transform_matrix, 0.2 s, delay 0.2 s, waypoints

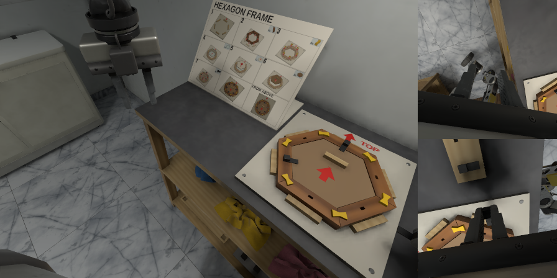R 300 -317 82, 1 0 -100, -88 47 -1, 13. L 389 230 212, 0 0 -100, 50 -87 0, 38. Base. Camera 116 19 447, 65 16 -74, 25 -97 0
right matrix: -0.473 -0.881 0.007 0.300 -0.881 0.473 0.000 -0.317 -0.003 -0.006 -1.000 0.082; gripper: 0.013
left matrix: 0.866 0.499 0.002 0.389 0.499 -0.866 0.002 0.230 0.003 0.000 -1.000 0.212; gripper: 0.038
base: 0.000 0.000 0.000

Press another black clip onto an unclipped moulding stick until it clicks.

right matrix: -0.720 -0.694 0.004 0.311 -0.694 0.720 0.001 -0.283 -0.003 -0.002 -1.000 0.082; gripper: 0.000
left matrix: 0.865 0.501 0.002 0.389 0.501 -0.865 0.003 0.230 0.003 -0.002 -1.000 0.212
